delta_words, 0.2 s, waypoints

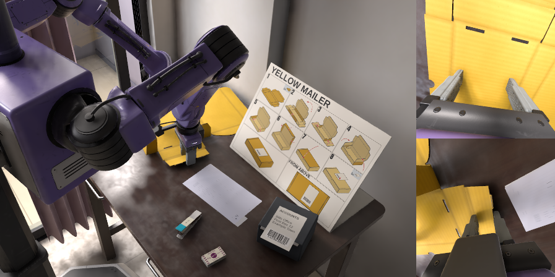R -63 938 959, -3 100 8, 41 9 -91, 34. L -160 942 1170, 0 100 0, 90 0 44, 90. Base. Camera 957, 0 67 74, 100 0 0

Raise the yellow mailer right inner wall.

R left 2 up 9 away 9 tipaway 0 L left 1 down 13 tipaway 0 open 1 B500500500
